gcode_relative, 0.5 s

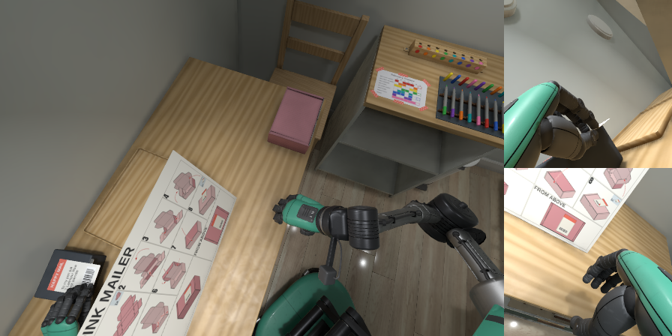R 461 -103 951, -6 -2 -100, 93 36 -7, 48, tips 15 15 124, 21 78 125, 4 78 125, -13 78 121, -28 81 109. L 676 405 878, 71 -53 -47, -37 29 -88, 0, tips 15 -40 123, 21 -53 125, 4 -54 126, -12 -53 122, -27 -50 109. Base. Camera 468 45 1570, 27 -25 -93, -64 -77 2

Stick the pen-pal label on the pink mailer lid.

T1 G91 G1 X0.0 Y0.0 Z0.0 A0.0 B0.0 C0.0 S48.0
T2 G91 G1 X-3.3 Y2.3 Z24.8 A0.0 B0.0 C0.0 S0.5
T2 M100 (thumb) 0.1 -1.7 -1.0
T2 M100 (index) 0.3 0.5 -0.9
T2 M100 (ring) -0.5 1.2 -0.7
T2 M100 (little) 0.5 1.2 0.1
